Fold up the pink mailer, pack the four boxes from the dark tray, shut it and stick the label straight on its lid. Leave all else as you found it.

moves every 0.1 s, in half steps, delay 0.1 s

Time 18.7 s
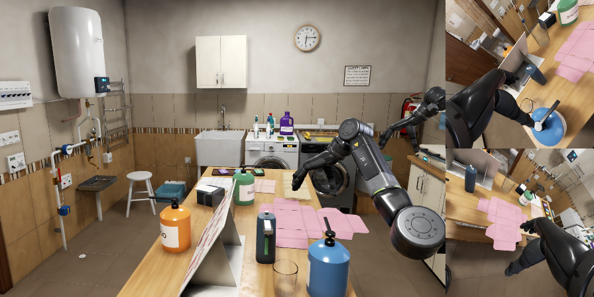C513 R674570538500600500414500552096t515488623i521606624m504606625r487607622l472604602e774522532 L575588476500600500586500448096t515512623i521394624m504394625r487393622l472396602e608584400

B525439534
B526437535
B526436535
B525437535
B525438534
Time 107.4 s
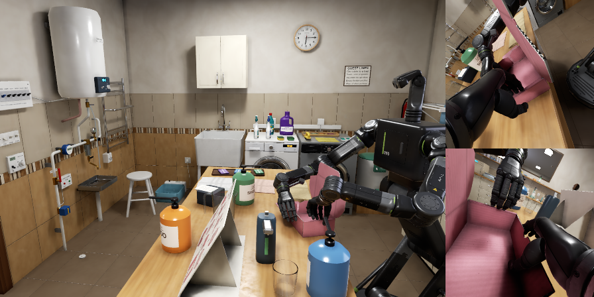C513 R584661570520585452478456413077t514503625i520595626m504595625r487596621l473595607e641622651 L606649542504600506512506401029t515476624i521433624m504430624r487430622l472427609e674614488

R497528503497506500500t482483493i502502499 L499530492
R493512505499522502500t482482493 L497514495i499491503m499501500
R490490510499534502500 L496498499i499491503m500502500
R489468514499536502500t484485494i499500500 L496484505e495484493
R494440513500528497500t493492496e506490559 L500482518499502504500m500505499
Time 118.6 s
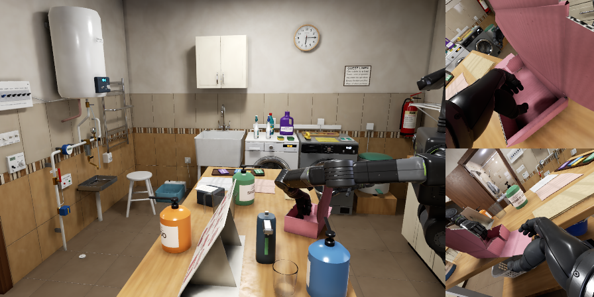C513 R654650620443527422419498559078t515500624i521593625m504593625r487594621l474591608e772619622 L593655562513599493432504426032t515477624i521430625m504430625r488430622l472428609e598580485

R500500497500500500500 L498558499
R498498499 L498536499
L501526498
L504528495t499497500i500501500
Lt499492499i500504499m500501500
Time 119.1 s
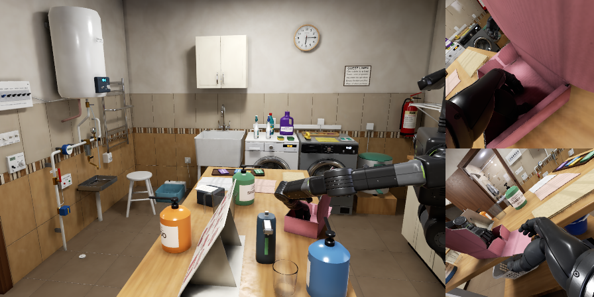C513 R655650620442526423420498560078t515500624i521593625m504593625r487594621l474591608e773620621 L593666562512599493432504426032t517477624i521430625m504430625r488430622l472428609e600588488

Lt500486498i500506499m500502500
Lt500483497i500507499m500503500
hold
Lt499485497
L504526495t499492499i500499500
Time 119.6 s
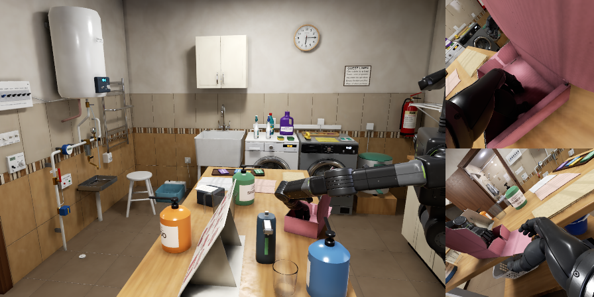C513 R655650620442526423420498559078t515500624i521593625m504593625r487594621l474591608e773620621 L593666562511599494432503426022t517471623i521437624m504431624r488430621l472428609e600588488

R494498501 Lt499504501i500496500m500498502
R493498499 Lt499508502i500495501
L499522492496500499500t499509503i500495502m500496503
Lt499510503i500496501
Lt499511503
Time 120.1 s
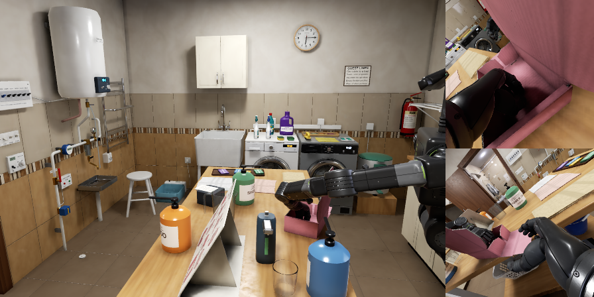C513 R654650620442526423420498559078t515500624i521593625m504593625r487594621l474591608e773620621 L594667563512599495432505426013t516463621i521435624m504435622r488433620l472428609e600589488

hold
R501512496495504503500 Lt499511503
R513538485487512510500 Li500497501
R522564477478520518500 Lt499512503
R526574472475524521500e491598347
R520580472475524524500e470588348
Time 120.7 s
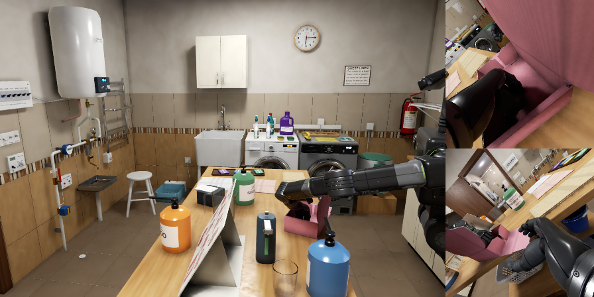C513 R657656618435516425424498565078t515500624i521593625m504593625r487594621l474591608e774629609 L594667563512599495432504426014t516464621i521434625m504435623r488433620l472428609e600589488

R510590472477524525500e445578359
R491582470479522522500e432560390
R473556467486514514500
R454526470494508508500
R441506477497502503500
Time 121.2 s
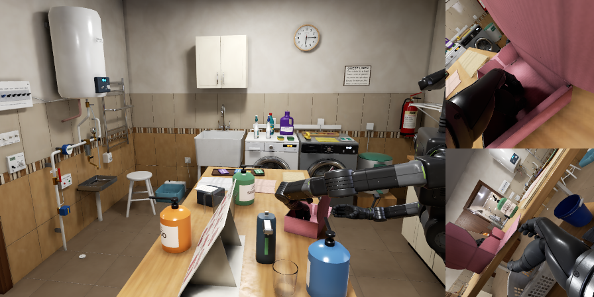C513 R658674612422491438437498578078t515500624i521593625m504593625r487594621l474591608e762646579 L594667563512599495432505426015t516464622i521433625m504435623r488433621l472428609e600589489

R441486480502500501500
R457462483510500500500
R476444485517502501500
R484432484523502503500
R484428482527500504500e520492501
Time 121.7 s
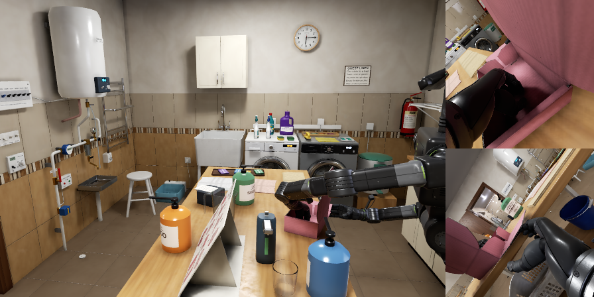C513 R647669606421490439439493579078t515500624i521593625m504593625r487594621l474591608e757648576 L594667563512599495432505426015t516464622i521433625m504435623r488433621l472428609e600589488

R479432475529500506500e516494503
R474446468529500506500
R466462462529498509500
R459478456529498509500
R448488452528496510500
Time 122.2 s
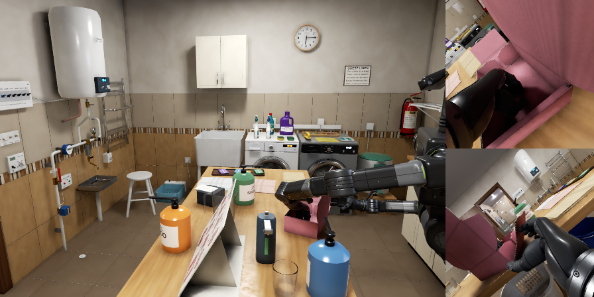C513 R642655600422502438440471575078t515500624i520593625m504593625r487594621l474591608e759648575 L594667563512599495432504426015t516464622i521433625m504435623r488433621l472428609e600589488

R447492448524502512500i501500501
R448488444522512518500e447512433
R455482450522514518500e458508447
R463472472527502512500e476506507
R465466495530488504500e486508564
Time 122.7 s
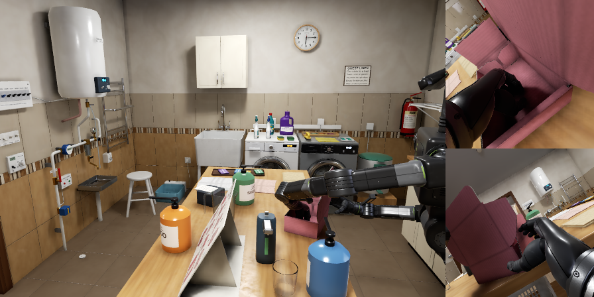C513 R630652587418504443449448569078t515500624i521594626m504593625r487594621l474591608e748651564 L594667563512599495432505426015t516464622i521433625m504435623r488433621l472428609e600589489

R461464509533478501500
R463472511527480499500
R476486507515488497500 L499524492
Ri500500499
Rt500501501
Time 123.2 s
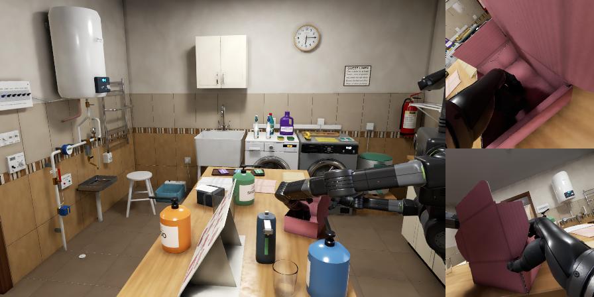C513 R623645587425517436443434549079t515499624i521593626m504593625r487594621l474591608e743652580 L593667563512599495432504426016t516465622i521433625m504435623r488433621l472428609e600589488

hold
Rt500502501i500499500
hold
hold
R496500499
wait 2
R494502495507492495500
R492504491513486490500t499502500
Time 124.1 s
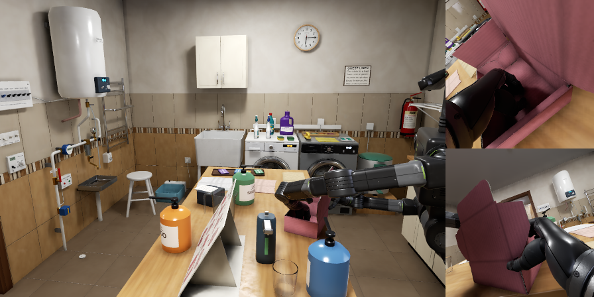C513 R623645587425517436443434549079t515500625i521594625m504593625r487594621l473591608e743652581 L593667563512599495432504426016t516465622i521433625m504435623r488433621l472428609e600589488

R487506487521480487500
R486508486524476486500t499500499
R483510486526472488500
R481514485527472489500t500499500m501498501
R483522483526472490500
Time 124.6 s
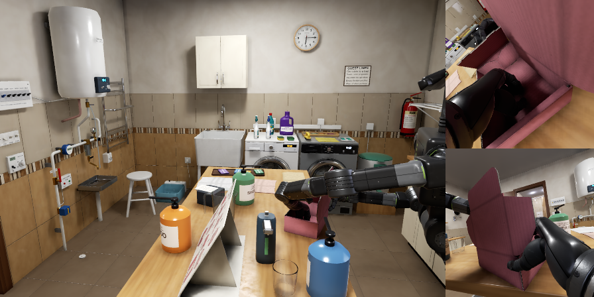C513 R622647585437533429432434530078t515501624i521593625m503595625r487594621l473591608e741649597 L593667563512599495432504426016t516465622i521433625m504435623r488433621l472428609e600589488

R487528484528470492500
R495522491529472493500r500497501
R503514500531474494500m500501500l499502499e477472559
R512508507531476497500r500497501l498502499
R515504510531476500500r500496500l498503499
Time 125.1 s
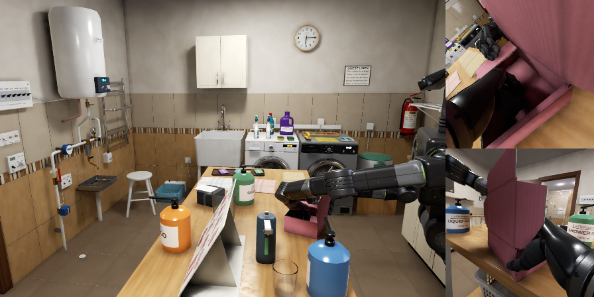C513 R621653582459556428424435494078t515500625i521593625m504593626r487596621l474593608e734644611 L593667563512599495432504426016t516465622i521433625m504435623r488433621l472428609e600589488

R505504509533478501500
R490506510533480504500r500495500l498504499
R474510510533480504500r500494501l500502499
R462512508533480504500
R455512504530478501500l501499500
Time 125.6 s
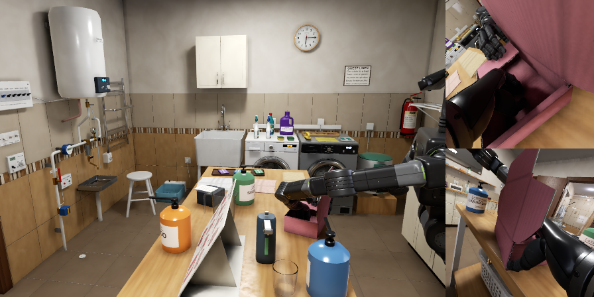C513 R622655584469572438429439465078t515500625i521593625m504594626r488594621l472595607e727638620 L593667563512599495432504426016t516465622i521433625m504435623r488433621l472428609e600589488

R455512502527478499500
R469508500517484498500r499499500
Rr499500500l500499501
Rr499501500l500498501
Ri500501500l500499501
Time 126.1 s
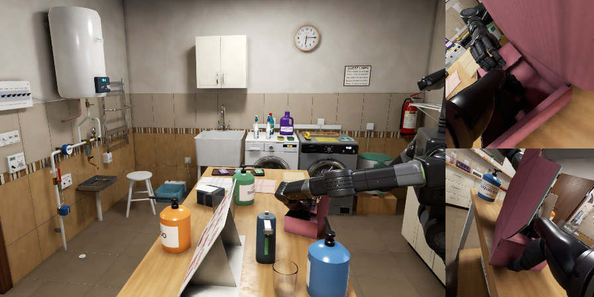C513 R614658586477584450437448442078t515500625i521593625m504594626r488591622l473595607e714634623 L593667563512599495432505427016t517465622i521433625m504435623r488433621l472428609e600589488

Rr500501500l500501500
R496500499r500501500
hold
R496500499501500498500
R500504503506494492500
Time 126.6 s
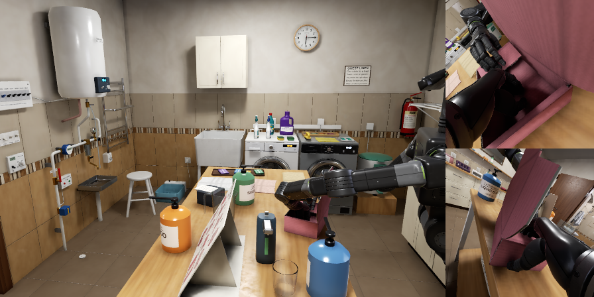C513 R614658586477584450437448442078t515500625i521594625m504594626r487593622l473595607e714634623 L593667563512599495432505427016t517465622i521433625m504435623r488433621l472428609e600589488

R504512508513486485500
R505516512515482479500
R507514514518480476500
R507508514519480474500m500499499
R504502511517480473500
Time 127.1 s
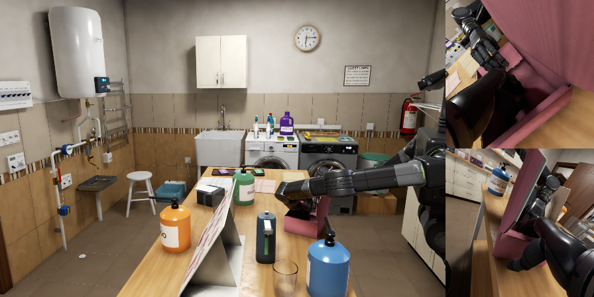C513 R615660588490589456438459433079t515500625i521594625m504594626r487595621l473595607e708630626 L593667563512599495432505427016t517465622i521433625m504435623r488433621l472428609e600589488

R502500507517482470500m500498499
R499502502517482470500r501497500
R500506497516484471500m500498500r501496500
R499508494516484471500
R501506496514490480500m500499501
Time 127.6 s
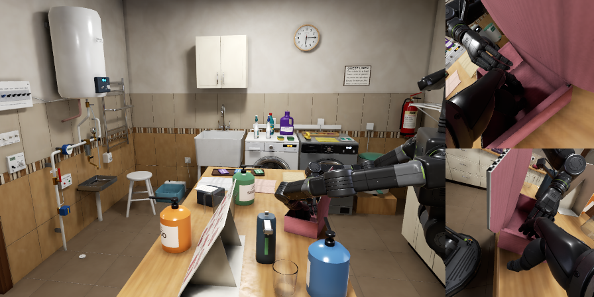C513 R617661590521593471444487418078t515500625i521594625m504593624r488595621l473595607e695622627 L593667563512599495432505427016t517465622i521433625m504435623r488433621l472428609e600589488

hold
R500502500r500498501
hold
hold
Rt501506500i500493500m500493500r500501500l500494502
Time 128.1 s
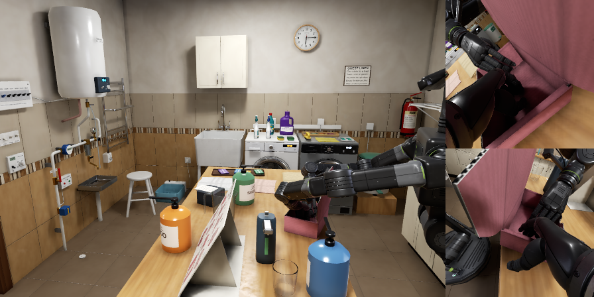C513 R618662590530593478447496415078t515500625i521594625m504593625r488593622l473595607e690620626 L593667563512599495432505427016t517465622i521433625m504435623r488433621l472428609e600589488

Rt503522500i500485501m500488501l496494502
Rt502526501i502493502m500500499l496494502
Rt502524500i502485499m500493499r500490500l498495501
Rt502522499i503485499m500489500r499485500l501495501
Rt503520497m499492502r496487500l501495501
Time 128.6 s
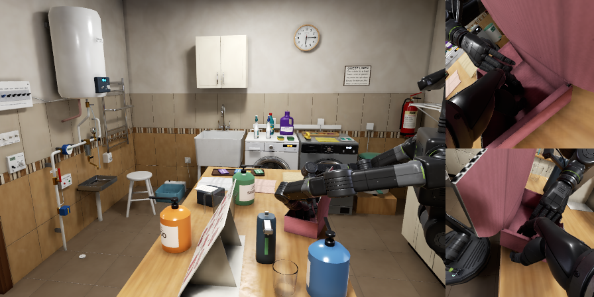C513 R618662590530593478447496415047t517524625i523584627m504589625r488592622l469588609e690620626 L593667563512599495432505427016t517465622i521433625m504435623r488433621l472428609e600589488

Ri501491500m499486497r498486498l501496500
Rt502514496m500486496r499486498l501497500
Rt502520493m501486496r501486497l501497500
Rt501524491m501487495r501487497l501496500
Rt500527490m501487495r501487496
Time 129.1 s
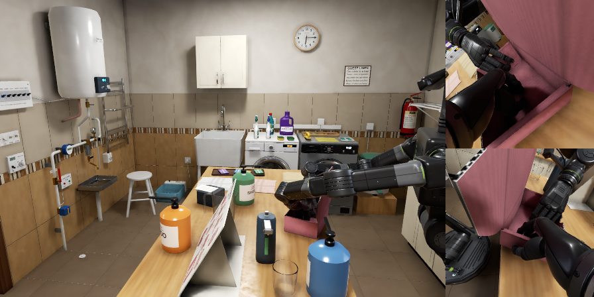C513 R618662590530593478447497415021t519537625i525572626m504573624r485574621l471581610e690620626 L593667563512599495432505427016t517465622i521433625m504435623r488433621l472428609e600589488

R498498499498500499500r502487496l501497499
Rt499527489i500496499l501497499
hold
hold
Rt497513493i496494500m500493501r501494501
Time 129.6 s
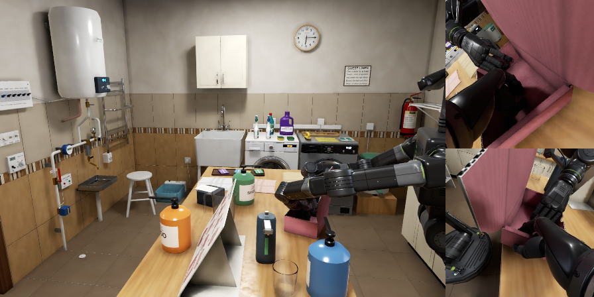C513 R619662591531592478448497415010t518542624i525568625m504567622r486567619l472575609e690620626 L593667563512599494432504427016t517465622i521433625m505435623r488433621l472428609e600589488

Rt496514493i496487496m500491499r501492500
Rt496516492i497486496
Rt497523488i499486495
Rt497526487i499487495m500496499r500496500
Ri499487494m500495499r500496500
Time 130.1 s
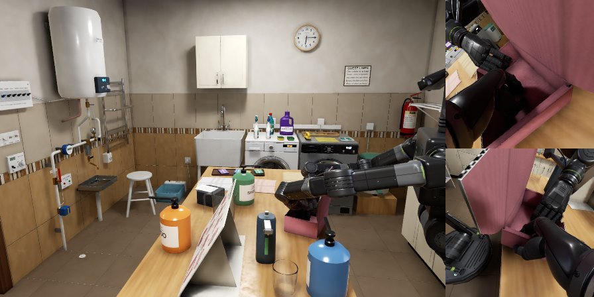C513 R619662591531592478448497415004t516540624i522559624m504560622r487560619l472575609e690620626 L593667563512599495432504427016t517465622i521433625m505435623r488433621l472428609e600589488

Rr501495500
hold
hold
R493500496494500492500
R491502498490500484500
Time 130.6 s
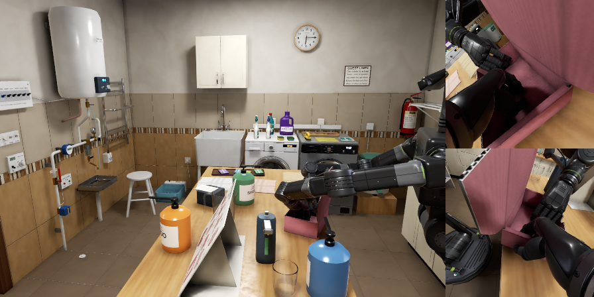C513 R619662591531592477448497415004t516540624i522559623m504560623r487559621l472575609e690620626 L593667563512599495432504426016t517465622i521433625m505435623r488433621l472428609e600589488

R491506498488500480500
R491508498490500481500
R491514498490500484500
R494518498491502485500
R493524499491502482500
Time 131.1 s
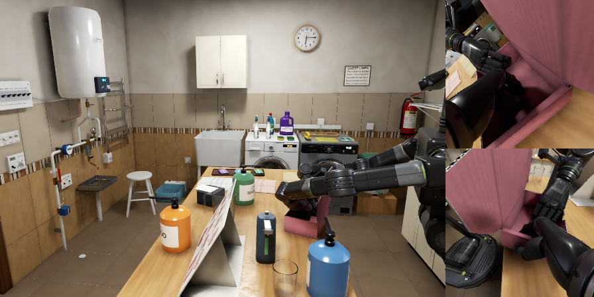C513 R619662590541587472449496414004t515539624i522558623m504558622r487558620l472575609e684619622 L593667563512599495433504426016t516465622i521433625m504435623r488432621l472428609e600589489

R494526501
R494526501491504482500
Rm500496499r500497499
Rm500495499r500496500
Rr501495500
Rm500494499
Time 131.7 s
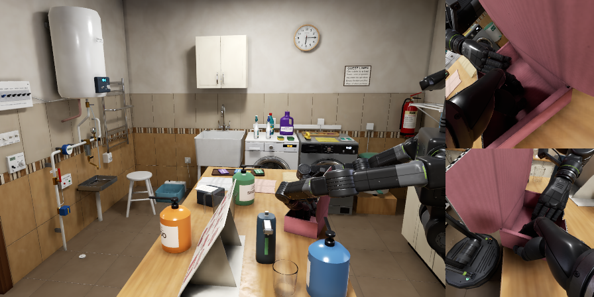C513 R618662590542586471450496414004t516538624i522557623m504557623r487557621l472575609e682618621 L593667563512599495433504426016t516465622i521433625m504435623r488432621l472428609e601589489

Rt498514495i499495498m500497500r500498499
Rt500501500i500501500m500501500r499501499
Rt499500500m500502499r499502499l500501500
Rt499500499i501503500m500503499r500503500l500502500
Rt498501499i500503501m500503500r500504500l500503500
Rt499501499i500504501m500504501r500504500l500503500
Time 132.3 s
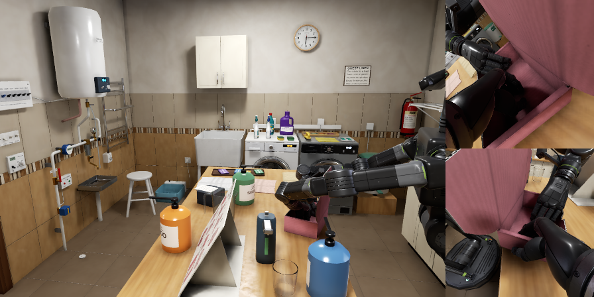C513 R617663590542586471449495414009t518534625i522558622m503558623r487557620l472576609e681618621 L593667563512599495433504426016t516465622i521433625m504435623r488432621l472428609e600589489

Rt498492499i500511502m500509501r500510500l500507500
Rt497490499m500508502r500510501l500505500
Rt497489499i499508502m501506502l500502500
Rt499496500i499502501m501503501l501497500
R506520505496502486500l501496500
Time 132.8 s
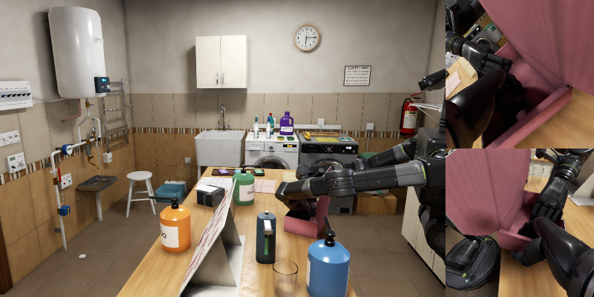C513 R617663590542586470449495414031t515523624i522570625m504568625r487569621l472583609e682618621 L593667563512599495433505426016t516465622i521433625m504435623r488432621l472428609e600589489

R506518505496502489500t501502500l500496500
R505508504500502497500m500501500l500496500
R506492502506500508500t500501500l500496500
R504474501512500517500l500495500e533498529
R500458500515502526500l500496500
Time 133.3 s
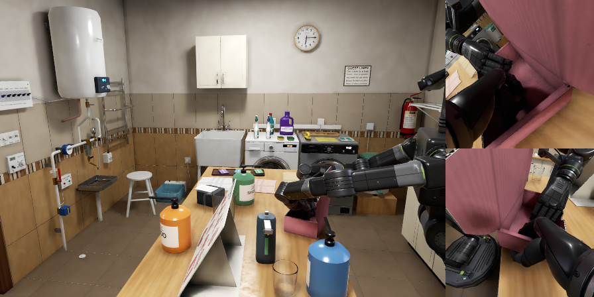C513 R617663590539588474449497414032t515523624i521570625m504570625r487570621l472577609e684619622 L593667563512599495432505427016t517465622i521433625m504435623r488432621l472428609e600589488

R496454502519502531500
R492452504519502534500
R491446508517500532500
R492438516518496528500
R497444523515496520500
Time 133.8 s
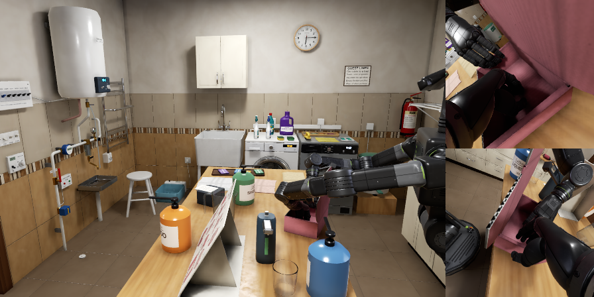C513 R616652592514598488449497414031t515524624i521570625m504570625r487570621l472573609e693617630 L593667563512599495432505427016t517465622i521433625m504435623r488432621l472428609e600589488

R504468527508496512500
R508492519
R504500511502498501500
hold
hold
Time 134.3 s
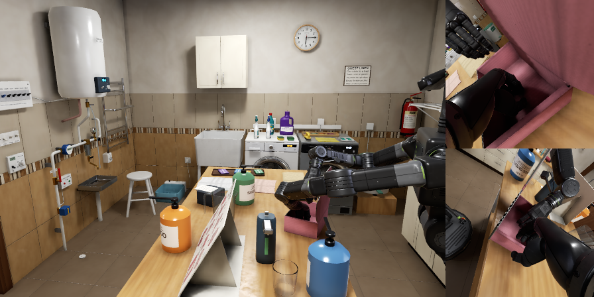C513 R616645597503600496452498412031t515524624i521570625m504570625r487570621l472573609e696614634 L593667563512599495432504427016t517465622i521433625m504435623r488432621l472428609e600589488

hold
hold
hold
R501498498
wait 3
R498512499
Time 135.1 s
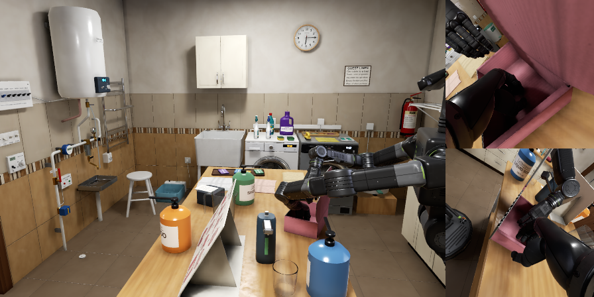C513 R616644597503600496452498412031t515524624i521570625m504570625r487570621l472573609e696614634 L593667563512599495432505427016t517465622i521433625m504435623r488432621l472428609e600589488

R500522500
R500528500
R500526500
R498526499
R500530503
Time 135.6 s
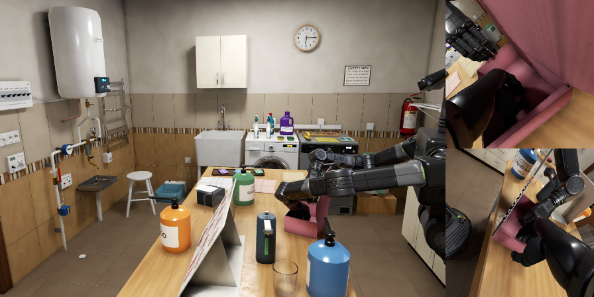C513 R616648597503600495452497412031t515524624i521570625m504569623r487570621l472573609e697616634 L593667563512599495432505427016t517465622i521433625m504435623r488432621l472428609e600589488

R502534504m499502503
R502536507
Rm499505505
Rm499506506
Ri500502501m499507507
Ri500502501m499508507
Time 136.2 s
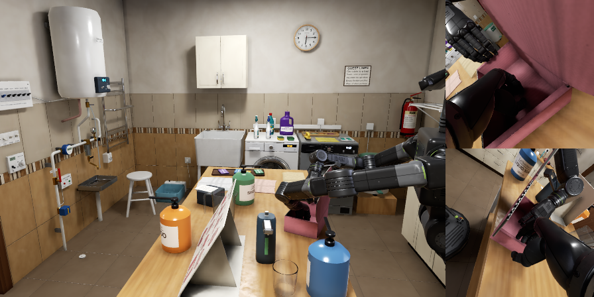C513 R616649596500600494453495412029t515524624i521570626m504566621r487570621l472573609e698616633 L593667563512599495433505426016t516465622i521433625m504435623r488432621l472428609e600589489

Rm499509508
R502534510m499510508
hold
R502528510i500499499m499511508
R502514510m499512508
R501500508m499513508
R499490507
R497492503
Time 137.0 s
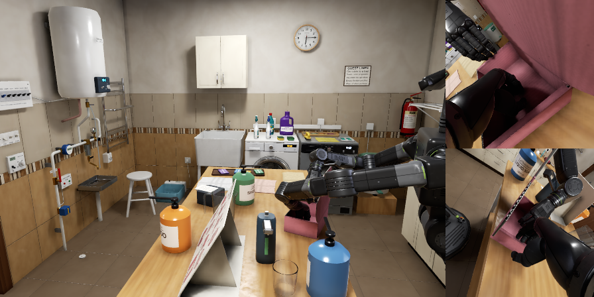C513 R616648597501600495453496412031t515524624i521570625m504569626r487570621l472573609e698616634 L593667563512599495432505426016t516465622i521433625m504435623r488432621l472428609e600589489

R497500500m500505501
R498510499m500496497
R500522500m501493496
R500530500m501493496
R500536503i500501501m500494497
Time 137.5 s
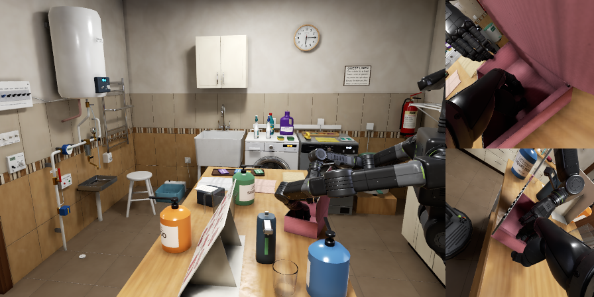C513 R616648597503600496452498412033t515524624i521569625m504575628r487570621l472573609e697616634 L593667563512599495432505427016t517465622i521433625m504435623r488432621l472428609e600589488

R502540504m500495498
Ri500503502
R504540508i500505503m500497499
Ri500506503
Ri499507503
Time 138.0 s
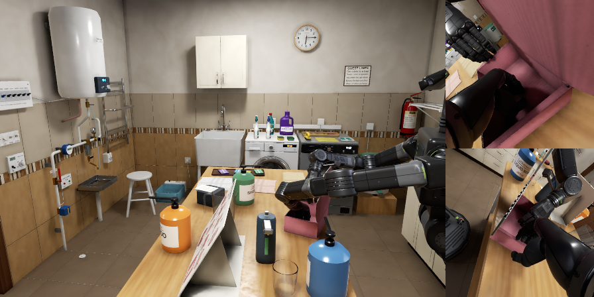C513 R616649597501600493453495412030t515524624i521566623m504570625r487570621l472573609e697616633 L593667563512599495433505426016t516465622i521433625m504435623r488432621l472428609e600589489

Ri499508503
hold
R504538508i499509503
R502526507i500510504
R502510504
R500496503i500510503m501498500
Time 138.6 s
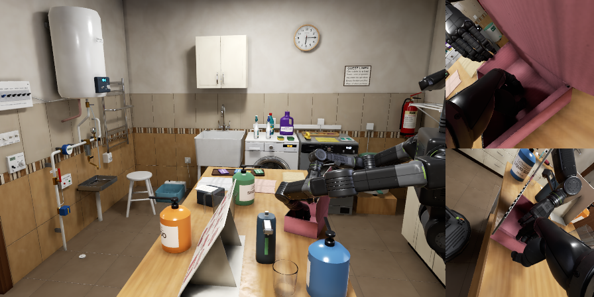C513 R616648597502600493453495412031t515524624i521568626m504571625r487570621l472573609e697616633 L593667563512599495433505426016t516465622i521433625m504435623r488432621l472428609e600589489

R500488500
R498492499i500504500m500501501
R498502499i500495498
R500518500i500494498
R500528500i500495498m500501500
